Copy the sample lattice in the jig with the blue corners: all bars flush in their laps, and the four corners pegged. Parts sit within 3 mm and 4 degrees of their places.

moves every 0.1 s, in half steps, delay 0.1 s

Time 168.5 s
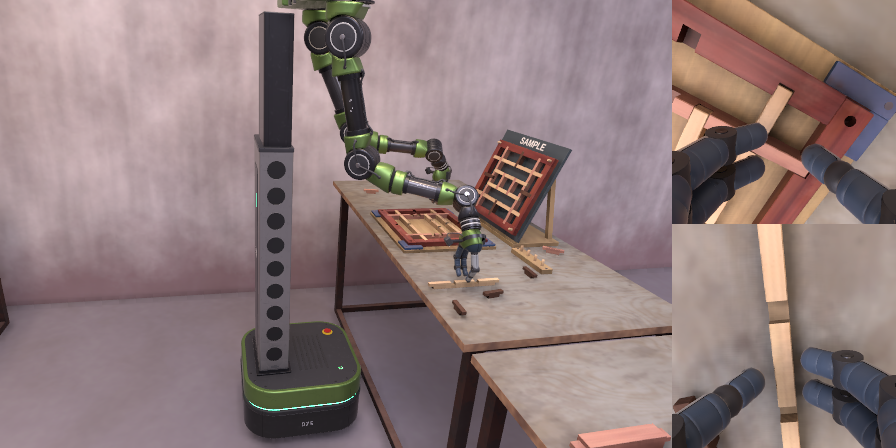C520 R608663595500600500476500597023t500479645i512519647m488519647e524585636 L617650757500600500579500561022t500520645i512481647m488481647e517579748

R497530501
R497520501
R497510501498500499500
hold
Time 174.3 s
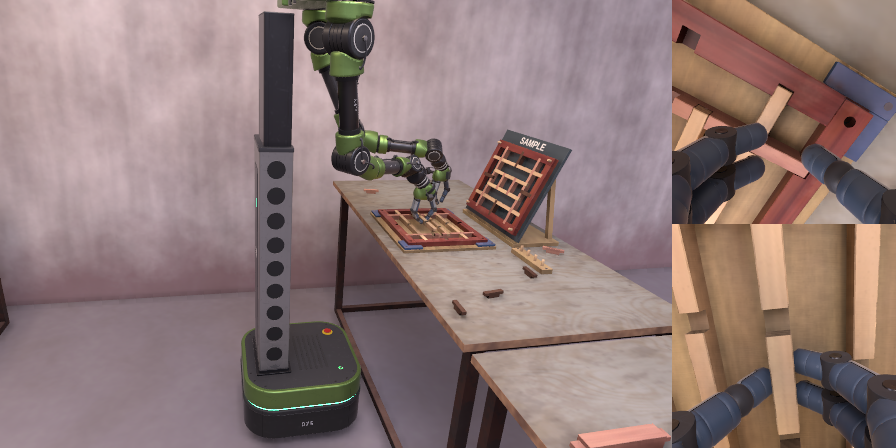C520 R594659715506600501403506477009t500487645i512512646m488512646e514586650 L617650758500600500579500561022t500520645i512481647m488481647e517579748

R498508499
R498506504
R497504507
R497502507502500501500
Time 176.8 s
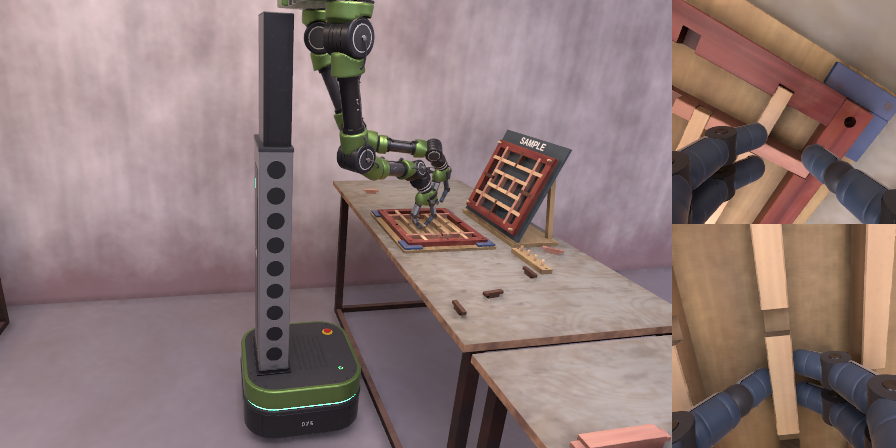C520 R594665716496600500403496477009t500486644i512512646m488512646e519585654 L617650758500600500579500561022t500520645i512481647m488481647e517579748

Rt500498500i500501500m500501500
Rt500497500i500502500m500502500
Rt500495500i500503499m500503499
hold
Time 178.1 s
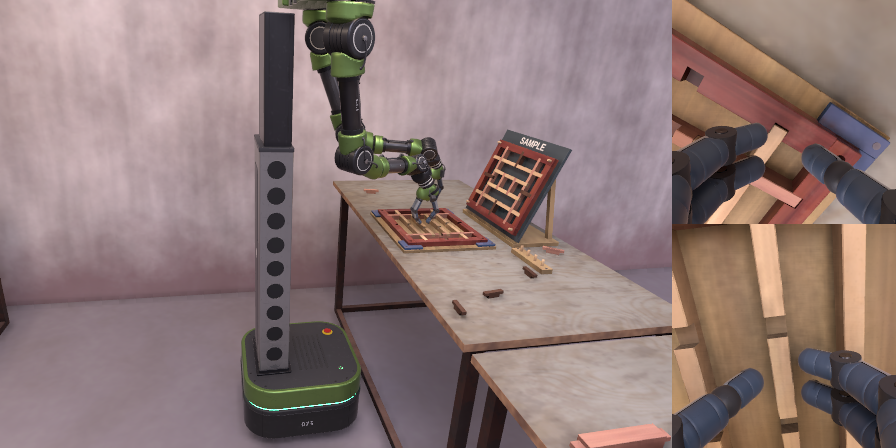C520 R594656710496600500402496483022t500479645i512518646m488519646e515586650 L608650769501600499573500568022t500520645i512481647m488481647e509582751

R505456359499546497500 L393498631502464501500
R508472336499556497500 L393498633502462501500
R508486326497562497500 L392498635502460501500
R507496321497566497500 L392500635501460503500
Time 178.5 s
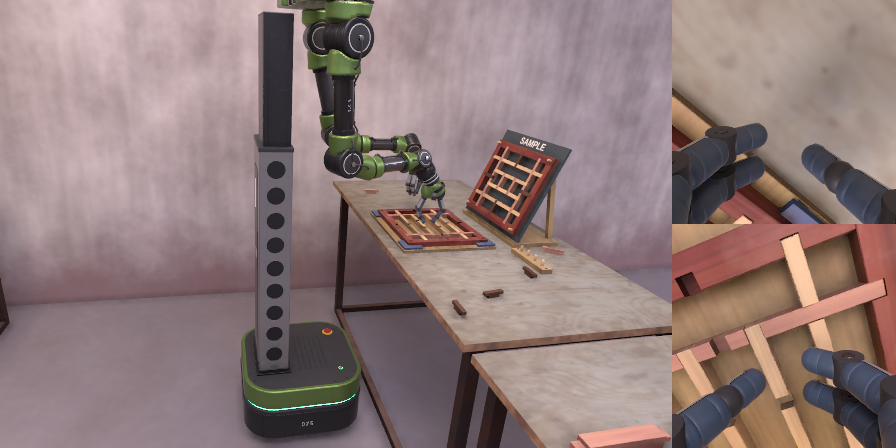C520 R595650685497600502401497512023t500480645i512520647m488519646e506587641 L590650791501600500557500582022t500520645i512481647m488481647e497585753

R507500323497570497500 L392500635501458503500
R506500334497566497500 L392500635502456501500
R505500353494560498500 L392500635502456501500
R504500387494546498500 L392500635502456501500
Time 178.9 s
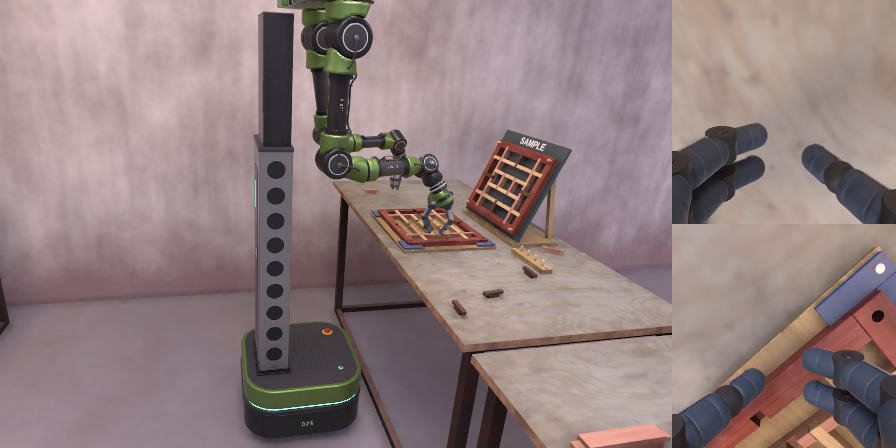C520 R597650657499600502412498548023t500480645i512520647m488519646e499587639 L572650814500600499534500594022t500520645i512481647m488481647e491586755

R503500425496530498500 L392504635502456501500
R502500460496516498500 L400506625502458501500
L411510610502464501500
L432508584502474501500
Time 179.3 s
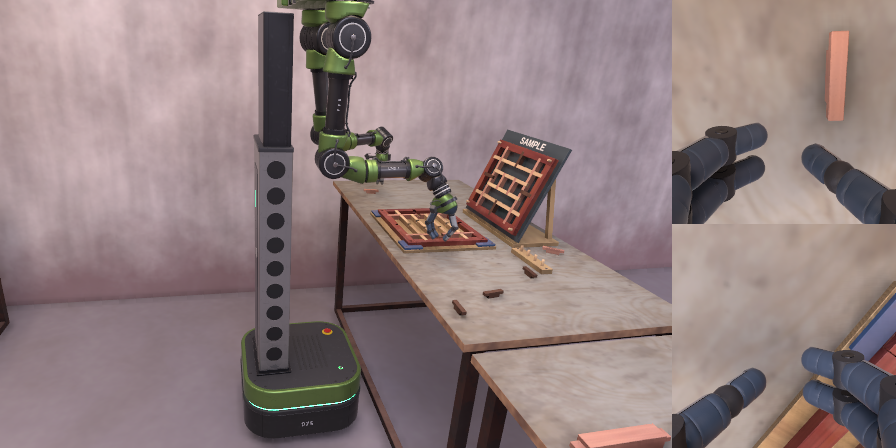C520 R597650648500600500420500560023t500480645i512520647m488519646e499587640 L555651835501600499511501599022t500520645i512481647m488481647e491586759

L455508555502484501500
R498500499 L477504529502490501500
hold
hold
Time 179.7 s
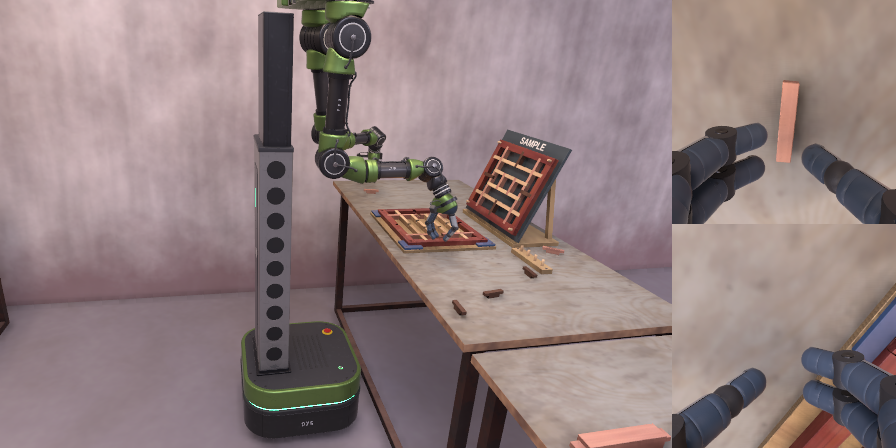C520 R597650648500600500420500560023t500480645i512520647m488519646e499587640 L550653842500600500503500600022t500520645i512481647m488481647e492585761

hold
hold
L498508499
L498518499
L498530499500502500500
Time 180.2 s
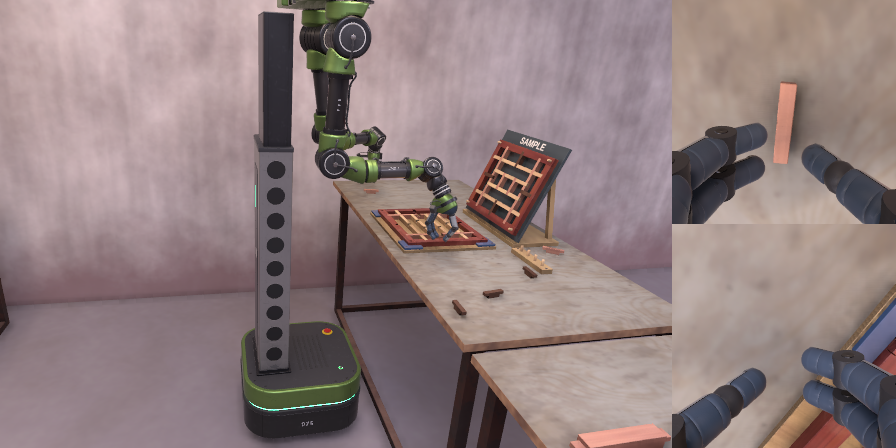C520 R597650648500600500420500560023t500480645i512520647m488519646e499587640 L550653843500600500503500600022t500520645i512481647m488481647e492585761

L498538499
L498542499
L498544499502500501500
L499542497
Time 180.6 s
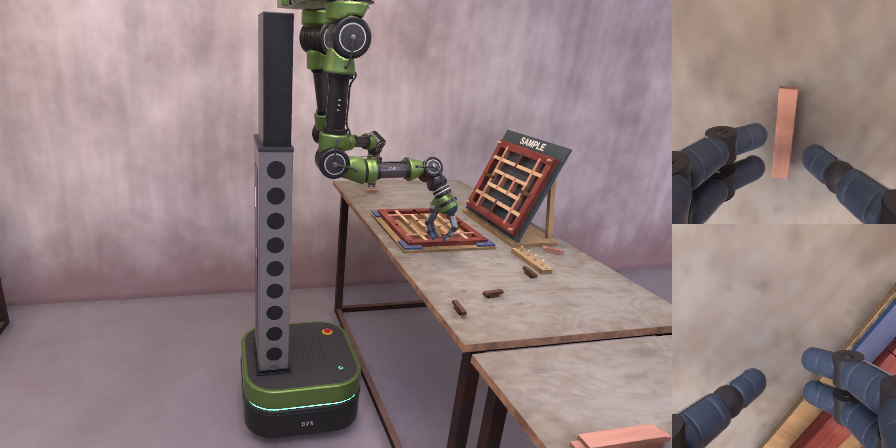C520 R597650648500600500420500560023t500480645i512520647m488519646e499587640 L550660843500600500504500600022t500520645i512481647m488481647e493585762

L499536497
L499528497
L498518499
L498510499
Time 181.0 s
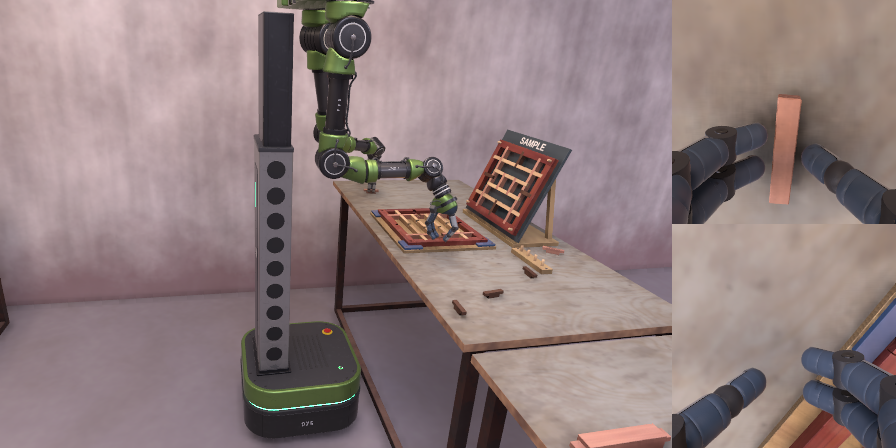C520 R597650648500600500420500560023t500480645i512520647m488519646e499587640 L550666843500600500503500600022t500520645i512481647m488481647e494585763

hold
hold
hold
Lt500496500i500505500m500504500
Lt500495500i500506500m500505500
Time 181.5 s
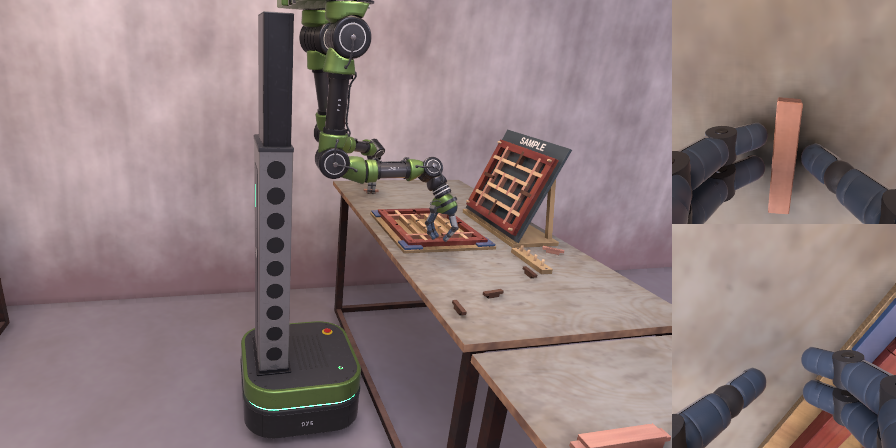C520 R597650648500600500420500560023t500480645i512520647m488519646e499587640 L549667843500600500503500600022t500520645i512481647m488481647e494585763

Lt500495500i500506500m500505500
Lt500495500i500506500m500505500
Lt500495500i500506500m500505500
Lt500499500i500502499m500501500
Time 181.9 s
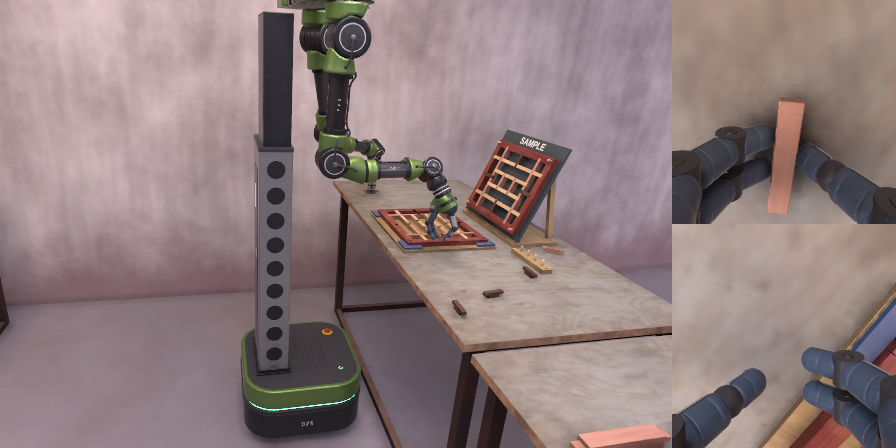C520 R597650648500600500420500560023t500480645i512520647m488519646e499587640 L549667843500600500503500600011t500515646i512487648m488486647e494585763

Lt500494497i500506497m500504498
Lt500488494i500510495m500509496
Lt500484493i500512495m500511495
L498488499t500486493i500512495
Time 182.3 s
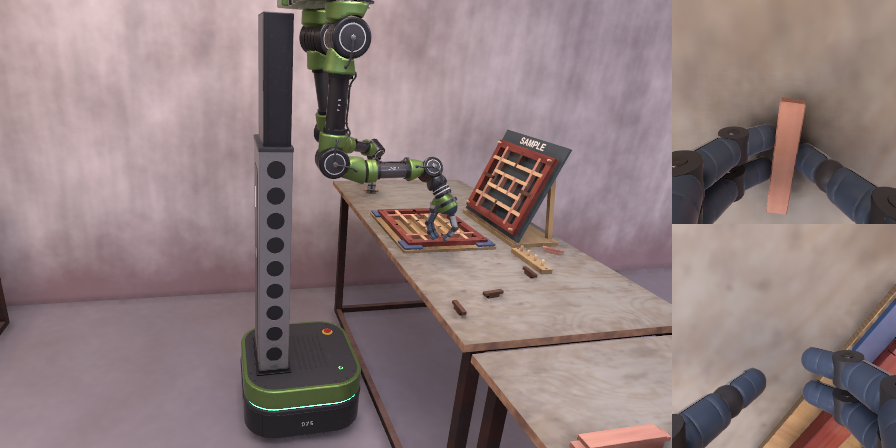C520 R597650648500600500420500560023t500480645i512520647m488519646e499587640 L549667843500600500503500600009t500513645i512488647m488487646e494585763

L499476497t500486494m500511496
L501458492i500513495
L506448481
L517440455500496500500
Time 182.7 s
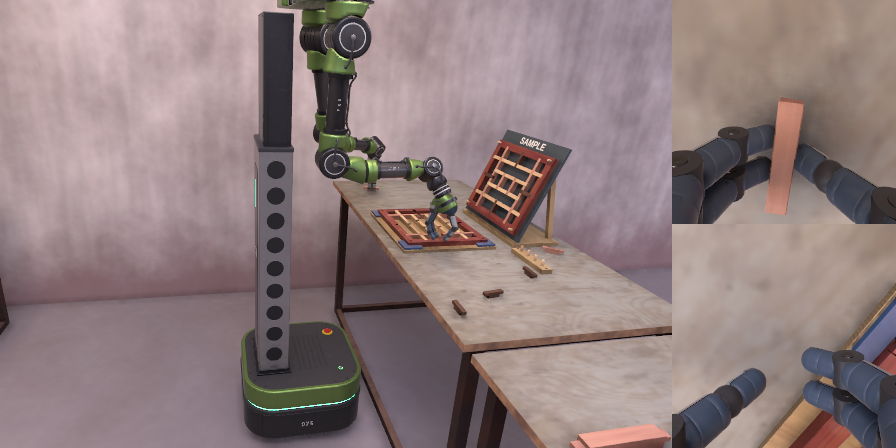C520 R597650648500600500420500560023t500480645i512520647m488519646e499587640 L550661842500600501503499600009t500513645i512488647m488487647e493585762

L529442425500492500500
L544454388502490501500
L556470361501488503500
L563484344501490503500
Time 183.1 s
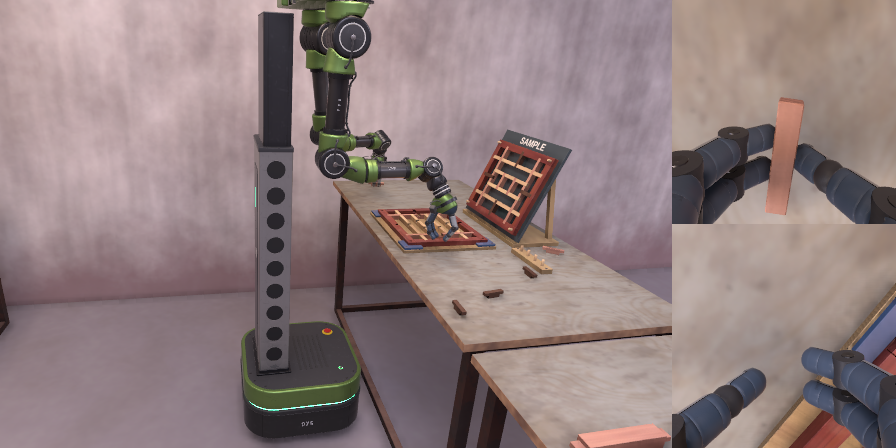C520 R597650648500600499420500560023t500480645i512520647m488519646e499587640 L557654826499600502498498600009t500513645i512488647m488487647e489586755

L567492339501490503500
L567498335502492501500
L567500335500492500500
L567500335499494502500m500512495
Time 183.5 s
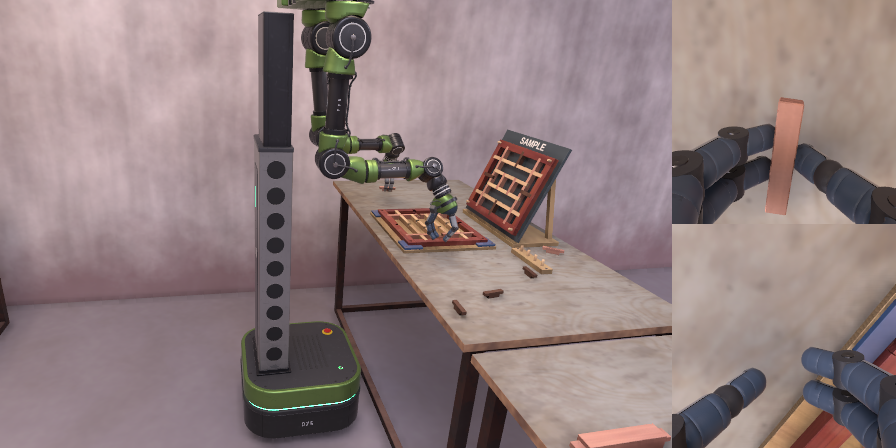C520 R597650647500600499420500560023t500480645i512520647m488519646e499587640 L568653799498600503493497600009t500513645i512488647m488487647e489586752

L569500336499494502500
L569500336499494502500
L569498334499494502500
L567498333499492502500
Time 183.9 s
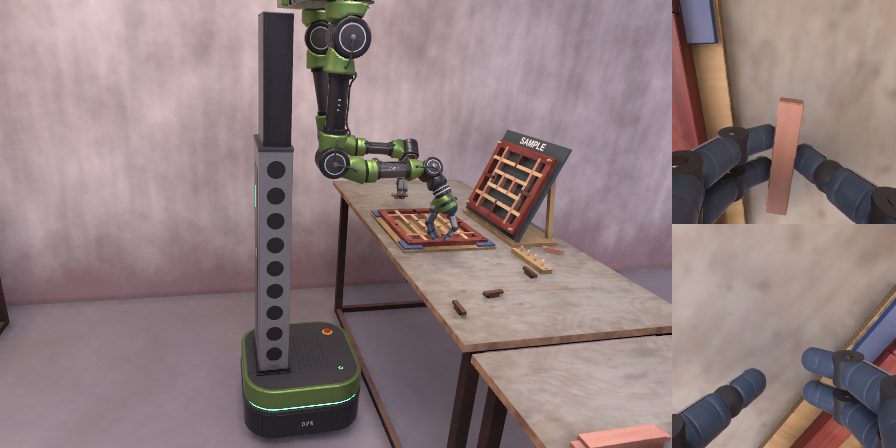C520 R597650647500600499420500560023t500480645i512520647m488519646e499587640 L580653771497600504490496599009t500513645i512488647m488487646e498585749

L567498333499490502500
L567500335499488502500
L566504341499486502500
L557510359499486502500
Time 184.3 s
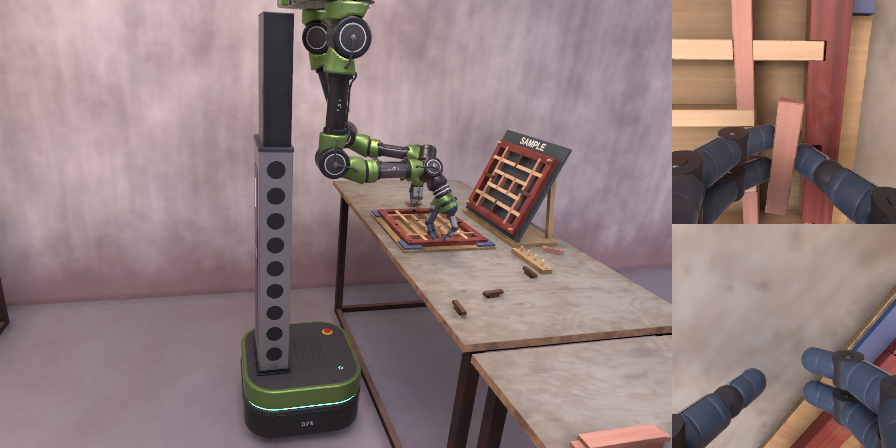C520 R597650647500600500420500560023t500480645i512520647m488519646e499587640 L591653744496600505483495598009t500513645i512488647m488487646e514581742

L546516385499488502500
L530522424
L516524457500496500500
L505522483
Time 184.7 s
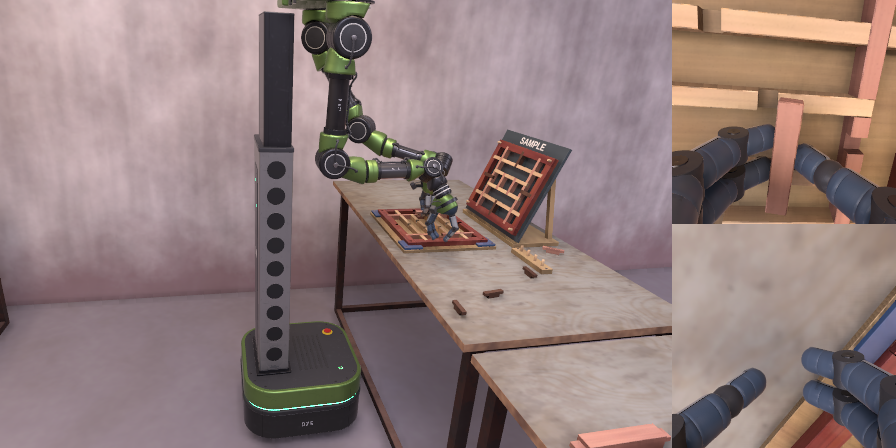C520 R598650647500600500420500560023t500480645i512520647m488519646e499587640 L598657728495600505478494597009t500513645i512488647m488487646e527573734

L500516494498498499500
hold
hold
hold
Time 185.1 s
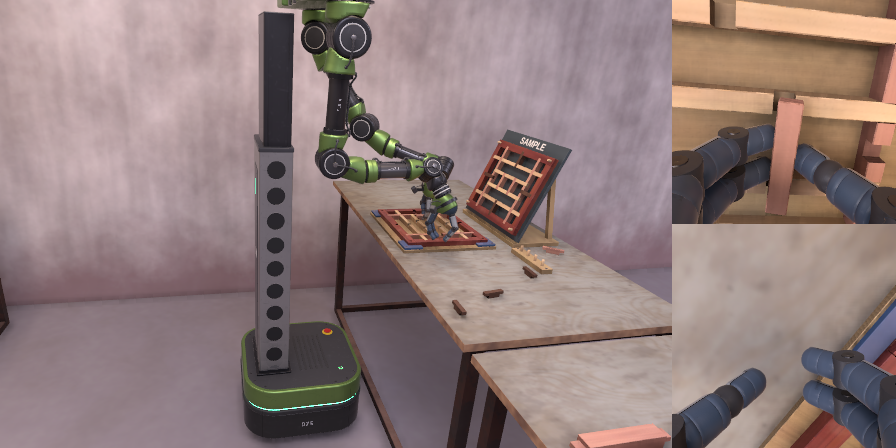C520 R597650647500600500420500560023t500480645i512520647m488519646e499587640 L598659727495600504477495597009t500513645i512488647m488487646e529572733

hold
L497498501500498500500
L497498503500494500500
L497502503t500487495i500513494
L497506501
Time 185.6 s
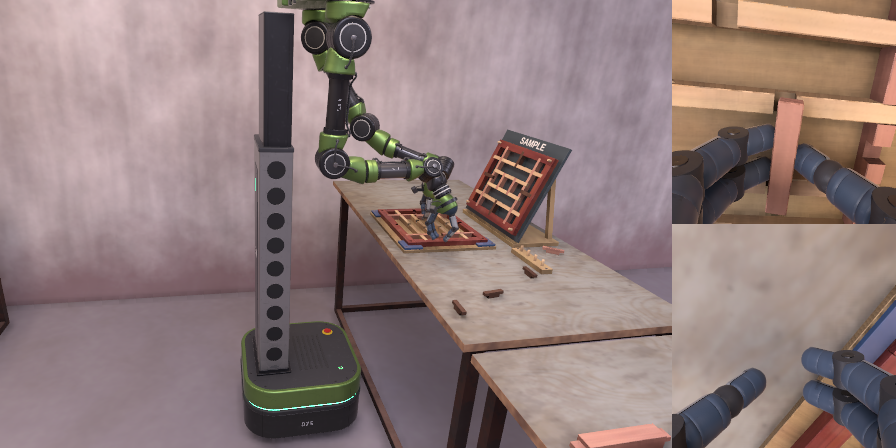C520 R597650647500600500420500560023t500480645i512520647m488519646e499587640 L598659727495600504475495597009t500513645i512488647m488487646e529572733

L500506500
L504506502
L501508503502500496500
L497512501503500493500
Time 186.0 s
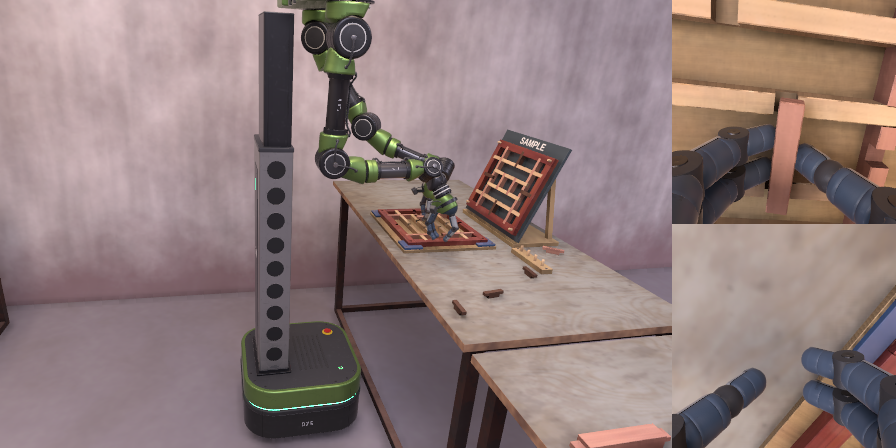C520 R597650647500600500420500560023t500480645i512520647m488519646e499587640 L599660728495600504475494597009t500513645i512488647m488487646e531571733

L494512498501500492500
L495508496
L497504497497500497500
L497502497493500497500
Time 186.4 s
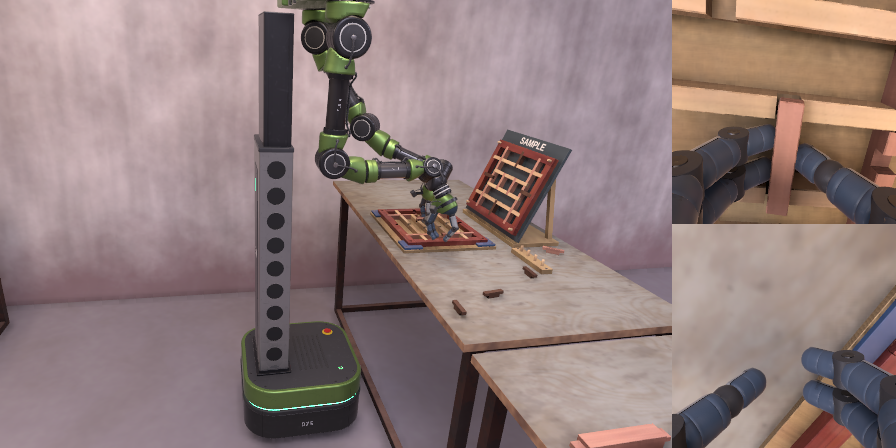C520 R597650647500600500420500560023t500480645i512520647m488519646e499587640 L599662727498600505475495597009t500513645i512488647m488487646e529572732

L499504502486500496500
L498506506481500494500
L497508507484500496500
L495508507
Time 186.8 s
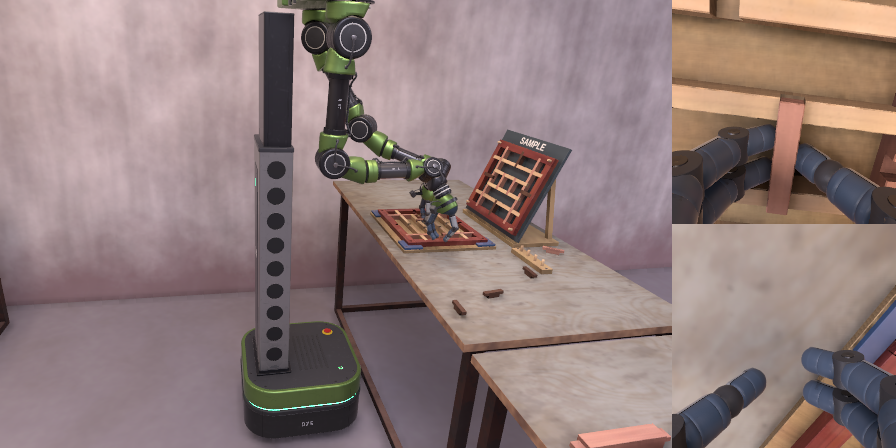C520 R597650647500600500420500560023t500480645i512520647m488519646e499587640 L599663727501600496475504597009t500513645i512488647m488487646e526574735

L497508503
L497508501
hold
hold
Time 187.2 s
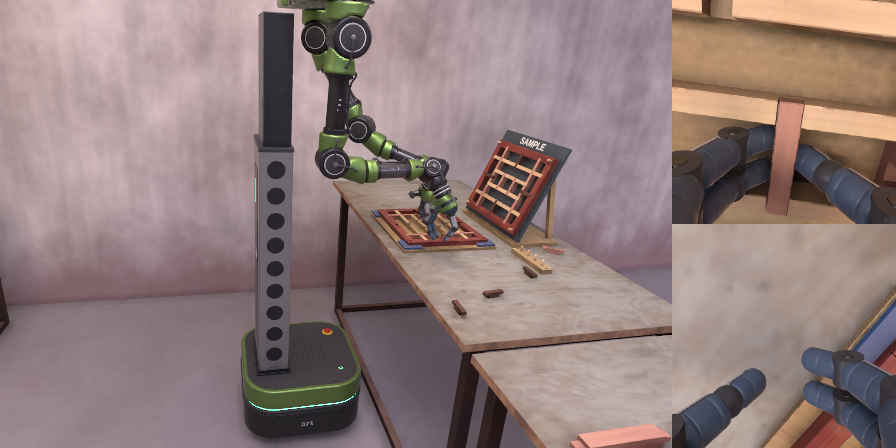C520 R597650647500600500420500560023t500480645i512520647m488519646e499586640 L599664727501600495475505597009t500513645i512488646m488487646e526574736

hold
Lt500490496i500510496m500509496
Lt500497499i500503499m500503499
Lt500501500i500499500m500499500
Lt500502500i500498500m500498500
Lt500503500i500497500m500497500
Lt500505500i500496500m500496500
Lt500507501i500495500m500496500
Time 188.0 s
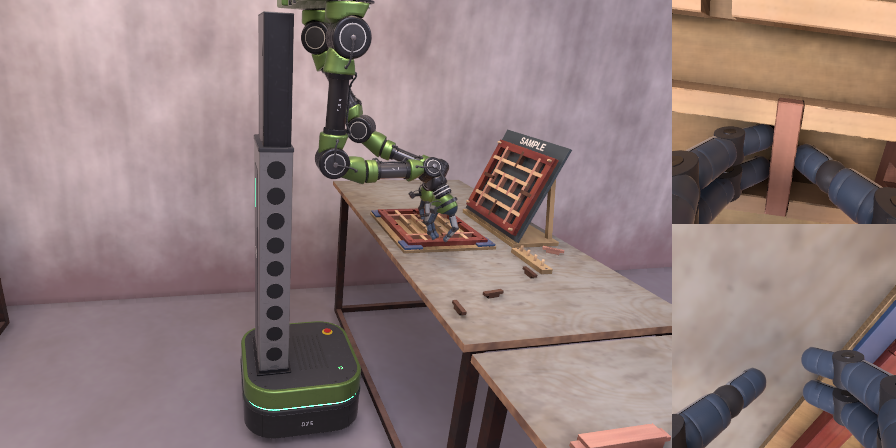C520 R597650647500600500420500560023t500480645i512520647m488519646e499587640 L599665727501600495475505597013t500515644i512485647m488484646e526574736

Lt500508501
R498498499 L497498501t500507502
R500498496500502500500 L497492501t500507502
R504498486500506500500 L497480503
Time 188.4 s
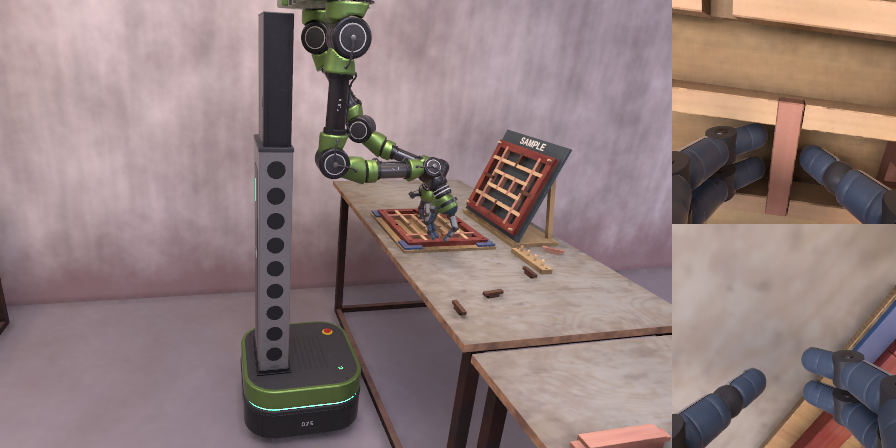C520 R597650647500600500420500560023t500480645i512520647m488519646e499587640 L599664727501600495475505597023t500520645i512481647m488481646e526574736

R515498465500512500500 L495460507500502500500
R526498437500520500500 L489438515500504500500t500498500
R540498404500528500500 L476418536503508499500t500496499
R549498377500536500500 L461402562503514497500
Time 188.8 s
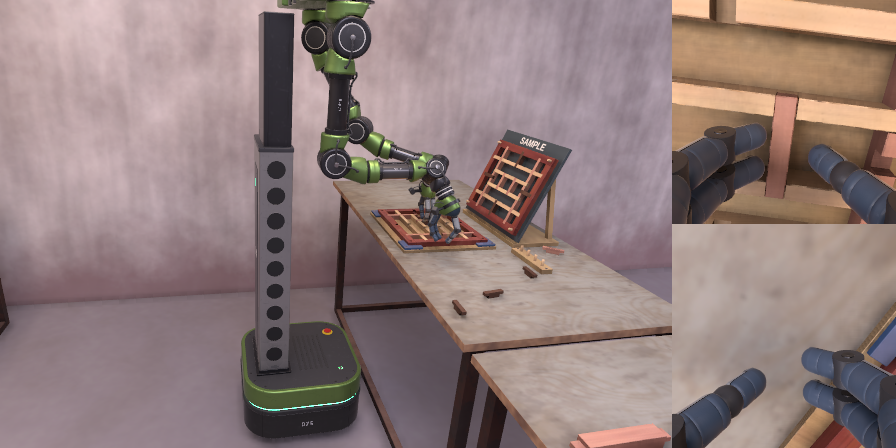C520 R601650640500600500425500566023t500480645i512520647m488519646e503587641 L598657729501600495476505597026t500523646i512480647m488481646e520578738

R557498359500538500500 L446388588507518494500
R560498352498538499500 L434378607507522494500
R561498348498536499500 L427370619509522493500
R563498349498534499500 L424366624509522493500
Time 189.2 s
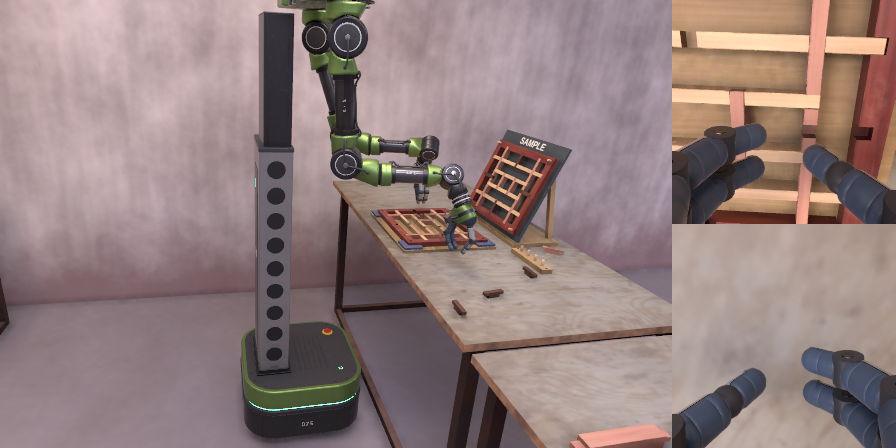C520 R610650617500600501441499581023t500480645i512520647m488519646e517586640 L590639743504600498487503599023t500521645i512480647m488481646e503584745

R563502349498532499500 L424366624509520493500
R561504354498528499500 L424368624509518493500
R551508372498522499500 L424376624509516493500
R542508394496518498500 L425384623509514493500
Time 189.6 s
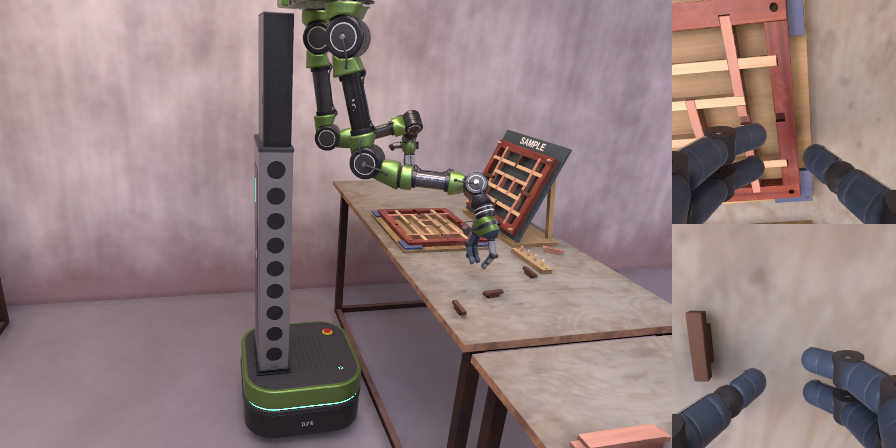C520 R621651592500600501456499590023t500480645i512520647m488519646e534582632 L577617764509600501498499600023t500521645i512480647m488481646e489586749

R527506429 L432398612509512493500
R515504459498506499500 L441414595507510494500
R505502483 L459434567506506496500
R502500494498502499500 L473454543
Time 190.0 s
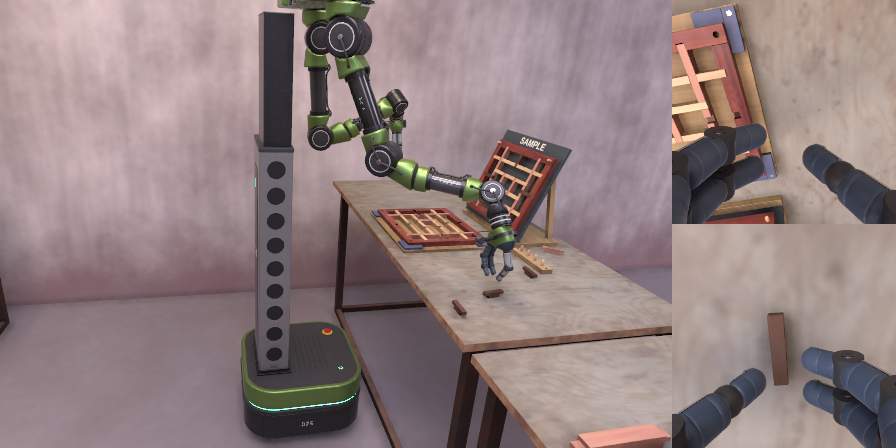C520 R626653580500600501462499593023t500480645i512520647m488519646e541579628 L567600781513599504505495600023t500521645i512480647m488481646e484587749

L487474521
hold
hold
hold
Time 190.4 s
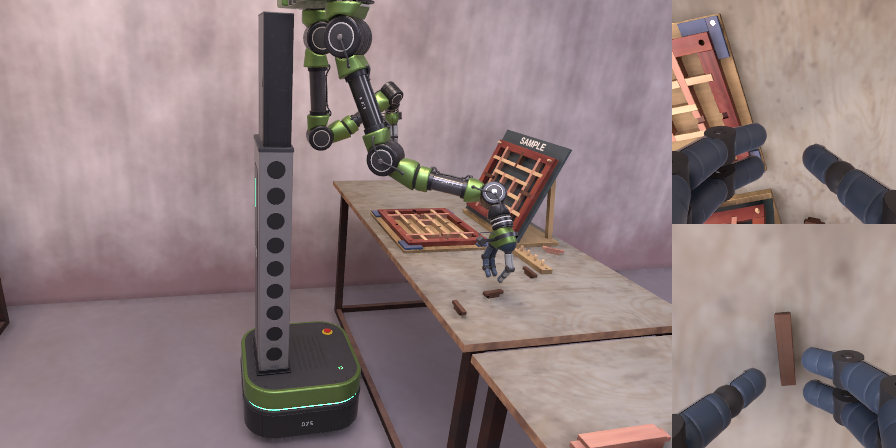C520 R627653580500600500463500593023t500480645i512520647m488519646e541579628 L565596785513599506505494600023t500521645i512480647m488481646e484587750

hold
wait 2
R497496503
hold
hold
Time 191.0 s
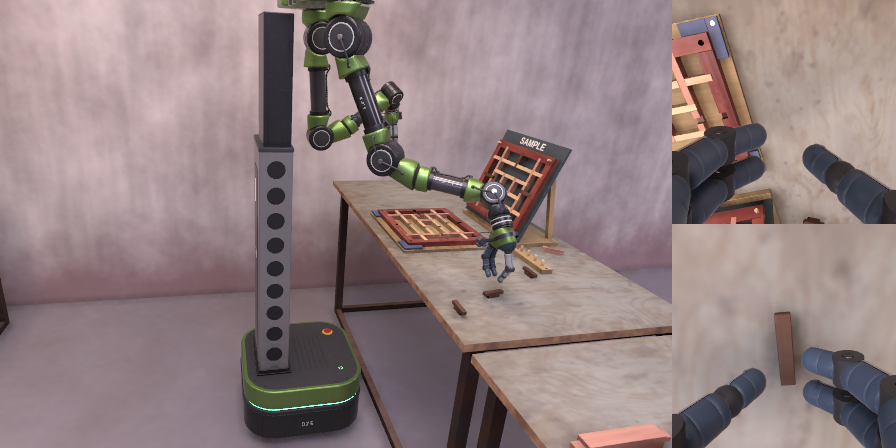C520 R626653580500600500463500593023t500480645i512520647m488519646e541579628 L565595785513599506505493600023t500521645i512480647m488481646e484587750

hold
R499508502
R499520502
R501532503
R501540503
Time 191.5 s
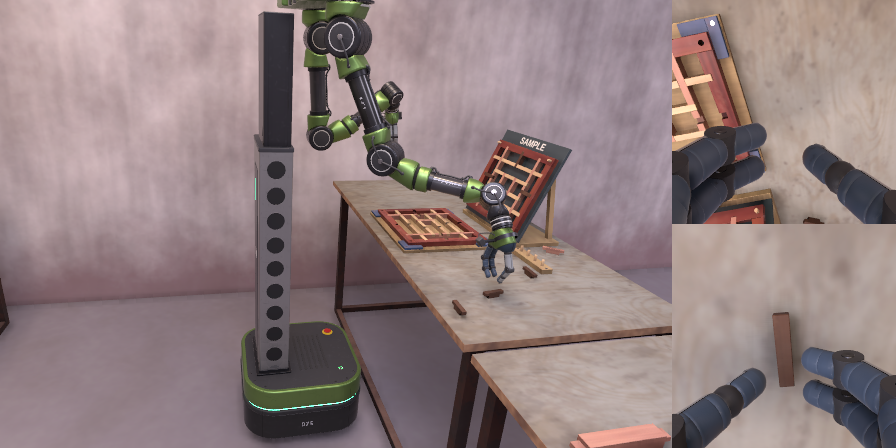C520 R626655580500600500463500593023t500480645i512520647m488519646e542579627 L565595785513599506505493600023t500521645i512480647m488481646e484587750

R501546503
R499546502
R499542502
R497538501
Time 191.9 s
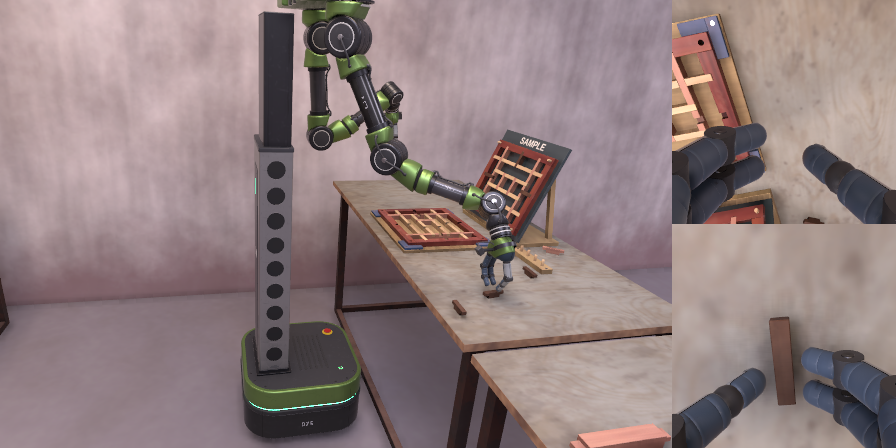C520 R627662580500600500463500593023t500480645i512520647m488519646e545577626 L565595785513599506505493600023t500521645i512480647m488481646e484587750

R497530501
R497520501
hold
hold
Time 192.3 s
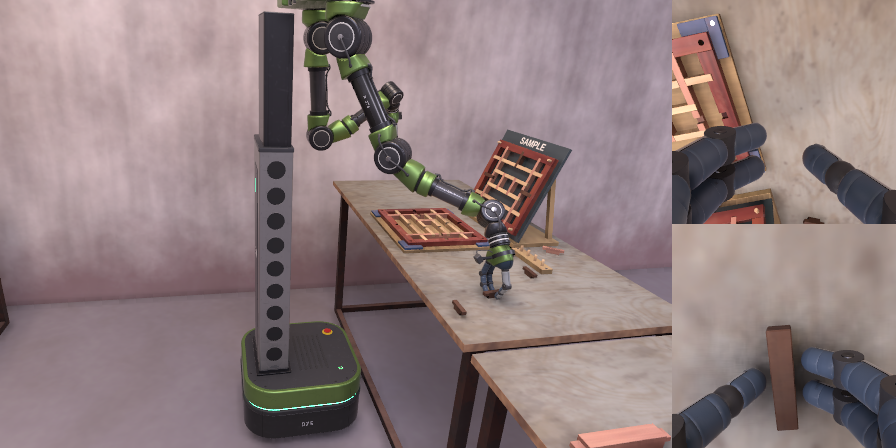C520 R627668581500600500463500593022t500480645i512520647m488519646e547576626 L565595785513599506505493600023t500521645i512480647m488481646e484587750

hold
Rt500503500i500496500m500497500 L497500501
Rt500504500m500496500
Ri500495500
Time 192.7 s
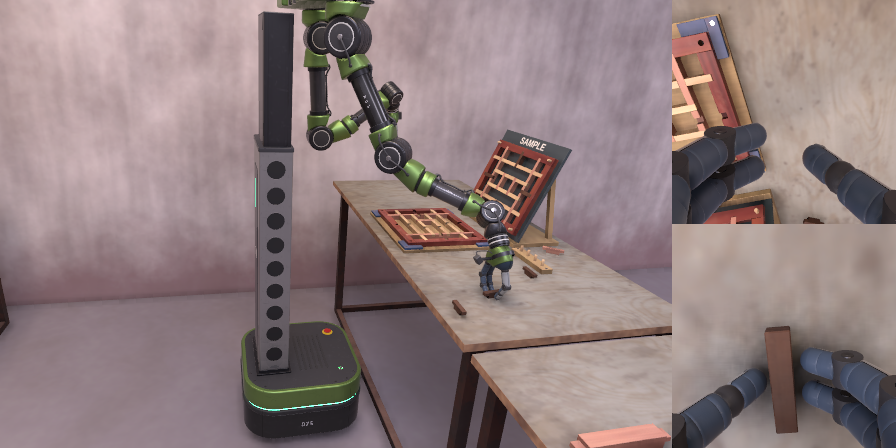C520 R627668581500600500463500593018t500482645i512518646m488517646e547576626 L565596785513599506505493600023t500521645i512480647m488481646e484587749

Rt500504500i500495500m500496500
Rt500504500i500495500m500496500
Rt500504500i500495500
Rt500499500i500500501m500499500
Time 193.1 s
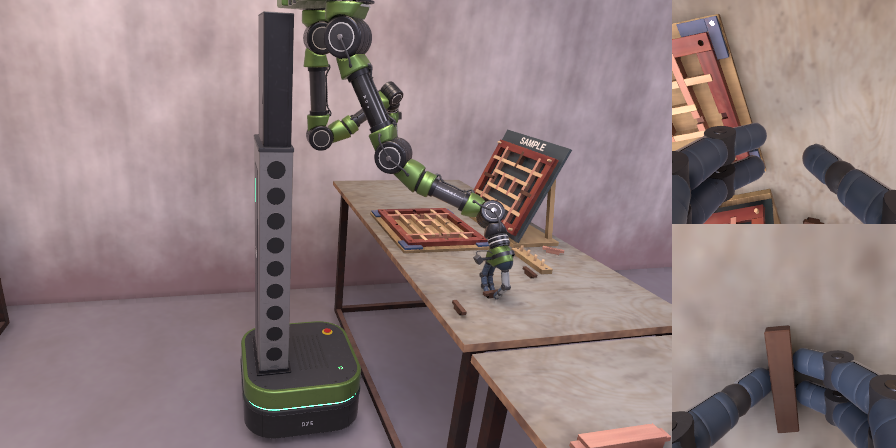C520 R627667581500600500463500593012t500485645i512513647m488514646e547576626 L565596785513599506505493600023t500521645i512480647m488481646e484587749

Rt500505498i500496499m500497499
Rt500510495i500493496m500493497
Rt500515493i500489495m500489495
Rm500490496
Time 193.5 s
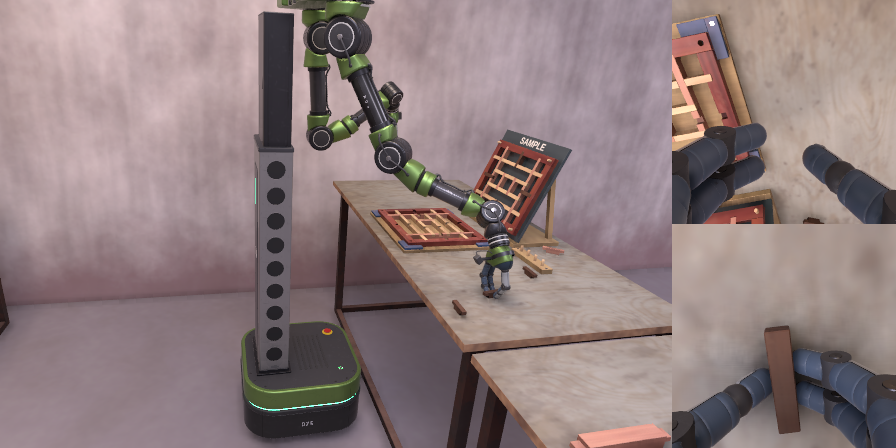C520 R627668581500600500463500593009t500487644i512513646m488513646e547576626 L565596785513599506505493600023t500521645i512480647m488481646e484587749

R498490499t500512495
R497478501m500490496
R498460506
R495446517500496500500
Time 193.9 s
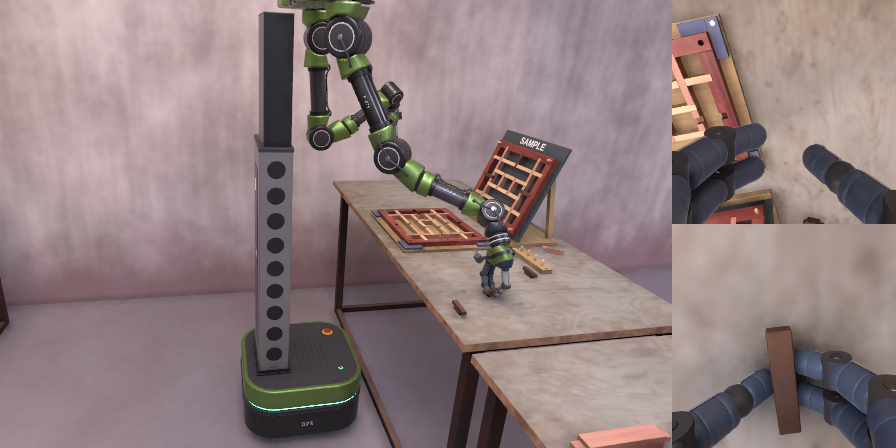C520 R627665581500600500463500593009t500487644i512513646m488513646e545577626 L565596785513599506505493600023t500521645i512480647m488481646e484587750

R491438542500486500500
R484438574500474500500
R480448611498462499500
R476460642497450501500
